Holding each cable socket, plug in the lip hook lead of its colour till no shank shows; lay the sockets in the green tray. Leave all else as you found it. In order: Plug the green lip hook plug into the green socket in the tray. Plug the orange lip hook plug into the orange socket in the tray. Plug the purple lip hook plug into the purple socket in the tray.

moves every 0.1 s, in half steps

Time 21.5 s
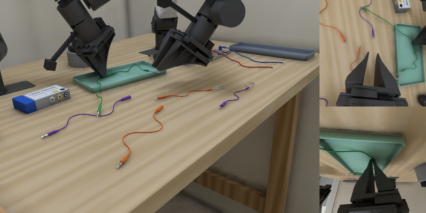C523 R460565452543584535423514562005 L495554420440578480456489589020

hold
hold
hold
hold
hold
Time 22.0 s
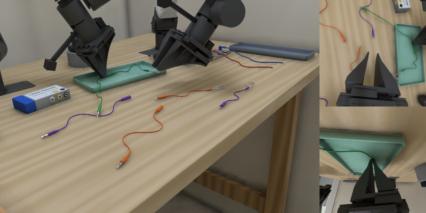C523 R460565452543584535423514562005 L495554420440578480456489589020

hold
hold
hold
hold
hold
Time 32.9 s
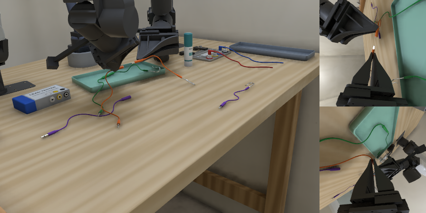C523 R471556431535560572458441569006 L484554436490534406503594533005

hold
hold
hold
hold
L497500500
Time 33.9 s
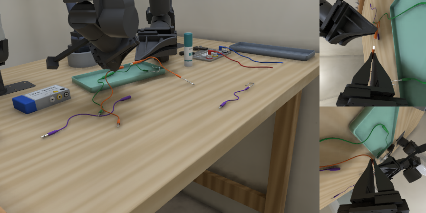C523 R471556431535560572458441569006 L483554436490535407502594535005

L488496490
L489498491
L492502494
hold
hold
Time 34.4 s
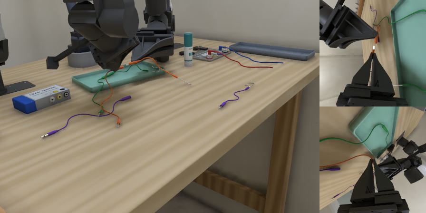C523 R471556431535560572458441569006 L481554434490536407501593536005

hold
hold
hold
L497500497
L494502497501500501500
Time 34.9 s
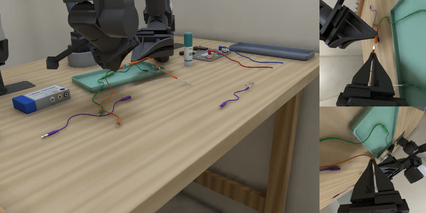C523 R471556431535560572458441569006 L481555434490536407501593536005

L493502496
L493502496
L493504496
L493500496
L490496493
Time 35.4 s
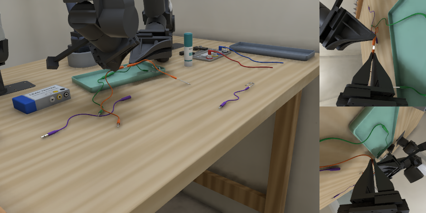C523 R471556431535560572458441569006 L479556434490537408501593537005

L486496494499502501500
L479494495498506504500
L476496498498508504500
R503496506 L477494499
R504496504503500497500 L479494501499508501500
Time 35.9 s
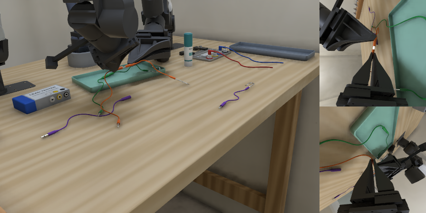C523 R471556431534560572459441569006 L478556434490537408500593537005

hold
R507494504
R510492505503500494500 L480492499497508503500
R521484505503498486500 L470490500498514504500
R535476508505496476500 L456488503497520506500
R553464510507496466500 L436484505497526508500
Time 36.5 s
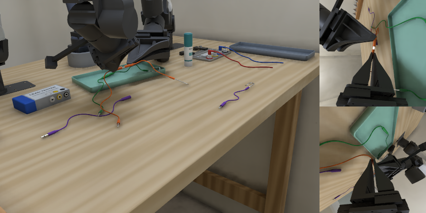C523 R470556431534560572459441569006 L478556434489537408501593537005

R569452512509494454500 L419480510495534510500
R584440514510490444500 L400476516495542513500
R597426516512488434500 L385472523495550515500
R607416518512486425500 L372468530494558517500
R617408517513484420500 L363466535494564520500
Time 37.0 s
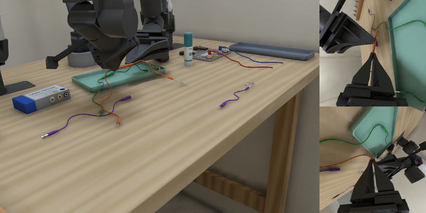C523 R472556432536559573458441569006 L476555433487537408500593537005

R618406518513484417500 L362466536
R615408518513484420500 L366466535
R601420515512486431500 L384470529494554517500
R582436511509490445500 L410474518495542513500
R555458509507494463500 L442484508496526507500
R527478505503498483500 L476492498497510503500
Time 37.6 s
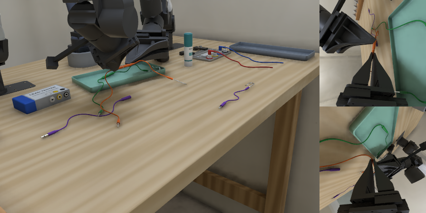C523 R471556432536559572457441569006 L476555433488537408500593537005

R507490502502500496500 L496496493497500500500
R493498501501500504500 L513500491499492499500
R491498503500500506500 L516500491499492499500
R491498505501500504500 L514498492
R493500501501502504500 L510498493500494497500
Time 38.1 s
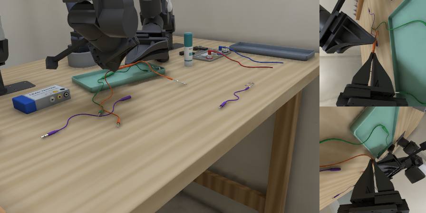C523 R470556431535560572459441569006 L478556433490537408500593537005

hold
hold
R490498507
hold
L510498496499496499515
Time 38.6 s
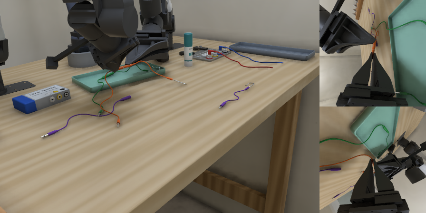C523 R471556431535560572459441569006 L478556433491537408500593537005

R493498504 L507498496
R496498504503500503500 L506496497
R500496503501500499500 L501496501499498499500
R503494506 L500492511499500499500
R503494506500498497500 L501488527500502500500
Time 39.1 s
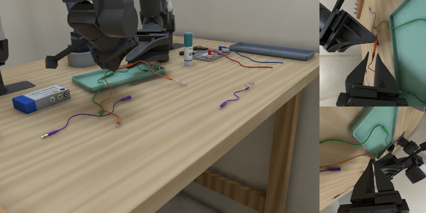C523 R471556432535560572459441569006 L478555433491537407500593537020

R500496508494496497500 L506482538501502501500
R497496514486492497500 L517482539508500503500
R492498521477488496500 L530484524517498506500
R486500526468486495500 L548494496529494511500
R482506531461484493500 L560500471536492515500
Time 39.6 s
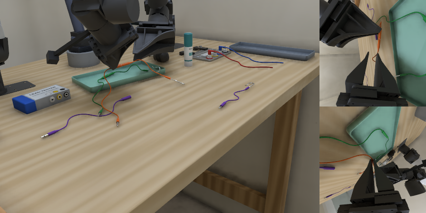C523 R469556435531569565452452574006 L483553437490547412496588547020

R479510533456484491500 L567498451540490520500
R472514540456484491500 L580494439539484521500
R456520555462484494500 L594490425535476520500
R443528567470482498500 L606484414531470518500
R432540577481482504500 L618480403525466512500
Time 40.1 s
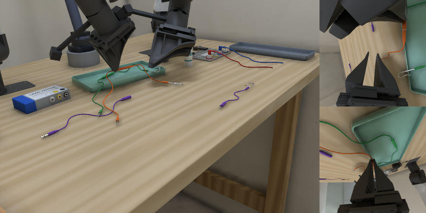C523 R468559441538583541441488580006 L496555428483571432477565573020

R449546551486488502500 L603484414526472516500
R477540522489496497500 L583504433535478522500
R494532511 L571520444539480527500
R497526506497498497500 L567526448539480530500
R498520504 L564524448536478532500
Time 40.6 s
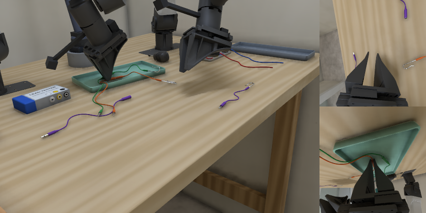C523 R464566445537585536439493579006 L512555413480583447456540580020

R497518503 L564522448534478534500
R494518500 L555518454529480528500
L536514471519486518500
hold
L506504497504498504500
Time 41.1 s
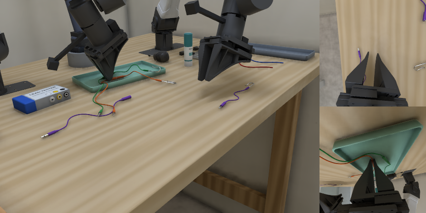C523 R465566446539585537438494579006 L521558407473586458443521579020

hold
hold
R492518500498500504510 L507504493504496504497
R492514500 L516506485510494510500
R490508498 L531510471514488517500
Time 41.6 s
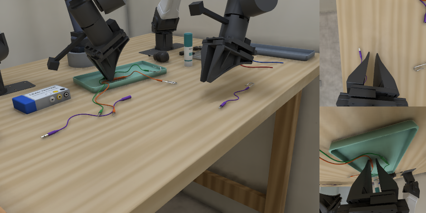C523 R465566446539584537438494578016 L522558405470587460441516579017

R489500497 L539514463519484523500
R490480495 L538520464519484523500
R495460489 L532520473518486519500
R510446469497496503500 L520516484512492513500
R527448441497494503500
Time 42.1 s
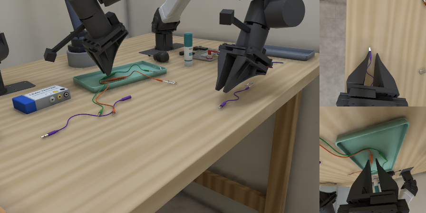C523 R464560443535586537438493578016 L529561399463587467433500574017

R541464409499492501500
R549486388500490506500
R548506378503490506500
R545520381504490504500
R539524401504492502500
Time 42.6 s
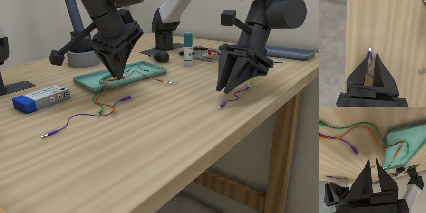C523 R474558422531587539433491574016 L529561398462587467433499574017

R529522426506494500500
R518514455
hold
hold
hold
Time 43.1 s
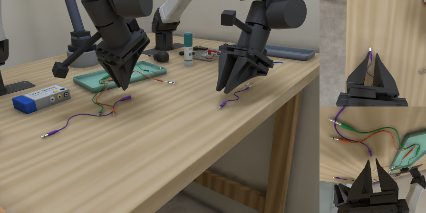C523 R477561412530586541431490572016 L529561398462587467433499574017

R501512499501502501500 L504514502503498503506
R501522499501504501500 L507526504503496503500
R500532497503506500500 L507534504
R497536497503506500500 L504542504501496504500
R496534498 L501538504
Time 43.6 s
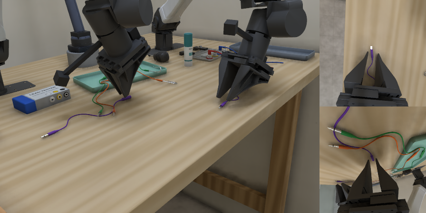C523 R478566412531586541433489574016 L530566399462586467431498573023

R497528500501502501497 L501530501
R499520501 L503522500501500501500
R499516501 L503516500
R499518499 L501516501
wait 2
R499518501501500501497 L501518501501498501477
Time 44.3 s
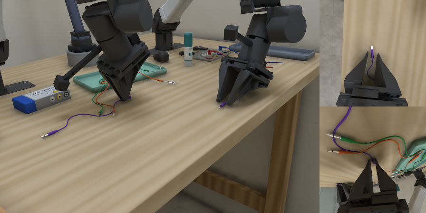C523 R478568412532586541433489574012 L530568399462586467432498573023

hold
R497518503
L501518507506500503500
hold
hold
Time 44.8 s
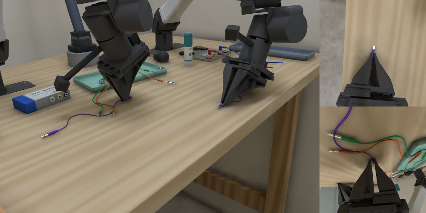C523 R478568412532585541433489574009 L530568398462586466431498573005

hold
R496518501501500501491
hold
R494518505501500504500
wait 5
R494508503 L500508508
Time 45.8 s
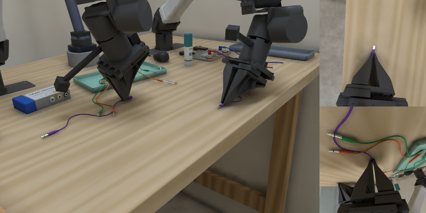C523 R478568412532585541433490574005 L530568398462586466431498573005

R494498503 L497498508
R496486504494498503500 L493484512506502503500
R497472506487496501500 L492472515506502503500
R501464507476490495500 L479464522505504506500
R504466510468488489500 L475462529504506507500
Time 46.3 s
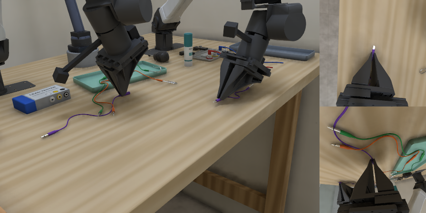C523 R477564413531588535431495572005 L528565402458586471433492574005

R500474514459486486500 L466464534504508510500
R495482515457484486500 L462470538505510511500
R494486517457486486500 L456478541508510512500
R498484516455486484500 L456482544509510513500
R499484517455488482500 L453484544509510513500
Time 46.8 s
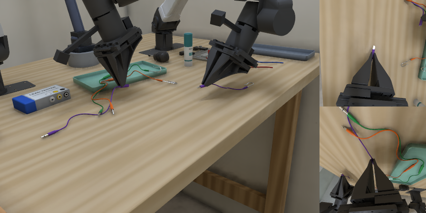C523 R477560417538592510425524561005 L520561410450584478439483577005

R499482517455488479500 L455482542508510514500
R501484518458490476500 L455482542507510513500
R501484518458490473500 L455482542507508513500
R502484520460492472500 L455482542507508513500
R502484520459494470500 L453482541508508514500
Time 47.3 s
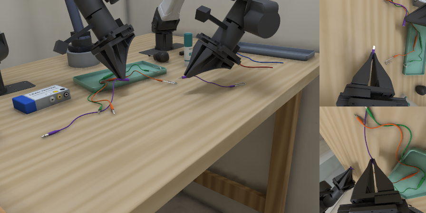C523 R477557420553583485428554544005 L511558419441580487446473579005

R502484520460496469500 L453484541508508514500
R501484521463498466500 L453486541508508514500
R499482520464498465500 L452486542508508514500
R499482523466500463500 L453488544508508514500
R499482523469502461500 L453488544509506513500
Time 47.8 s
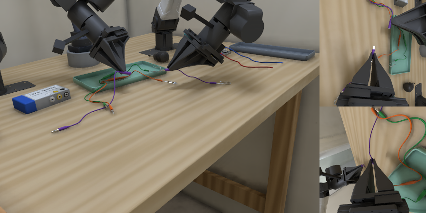C523 R477554425571561466444579526005 L501556428433574495453462580005

R502484526472504458500 L456490544508506512500
R499488525475506458500 L458490542507506513500
R498490527477508458500 L459490541507506513500
R494492522483508464500 L462490536507506513500
R495492518487508471500 L469492529505504509500
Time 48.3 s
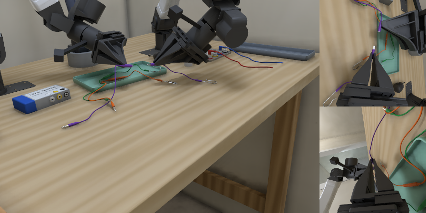C523 R476552430583532454471595513005 L493555436427568502460454579005

R497494511494506481500 L481492518503502506500
R501496507 L488494511
R500498503499500496500
hold
hold
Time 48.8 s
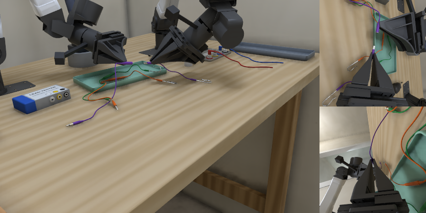C523 R476551431584526452477597513005 L492555438426567504461452579005

R500500500497500500500
hold
hold
hold
hold
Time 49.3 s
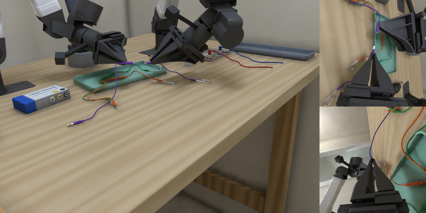C523 R476551431584526452477597512005 L492555438426567504461452579005

hold
L493496498497502500500
L490494495494500497500
L485494492490500495500
L482494489488498493500
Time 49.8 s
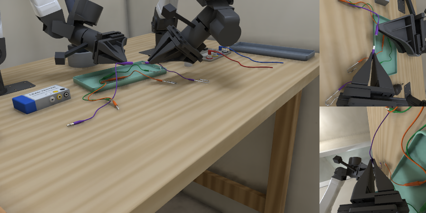C523 R476551431584526452477597512005 L490554437427568502460455580005

L481494488488498493500
L482494487490498493500
L483494488
L486494491
L490496495499500499500
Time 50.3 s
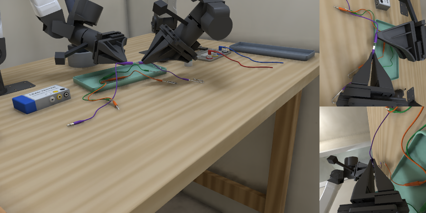C523 R476551431584526452477597512005 L487554435429571497458461582005

L493496496
hold
hold
L499494499497500500500
hold
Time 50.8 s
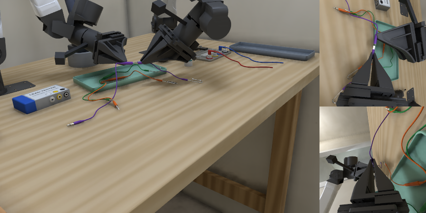C523 R476551431584526452477597512005 L486553434429571497458461582005

hold
hold
L497498500
L494498500
L493498498
hold
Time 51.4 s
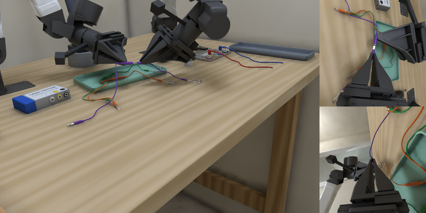C523 R476551431584526452477597512005 L486554434429571497458461582005

L494496497
L490494495500500503500
L488490493498500504500
L488488490496500504500
L486486488494500505500
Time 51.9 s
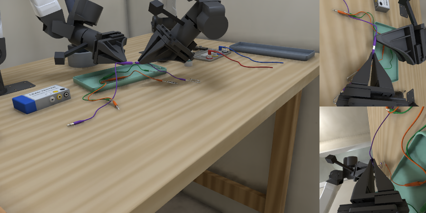C523 R476551431583526451477597512005 L484553434429570497458461582005

L486486491
R500502503 L488486493494502505500
hold
hold
R512502519504490499500 L479478487491502508500
R523500533510482496500 L468470481490502512500
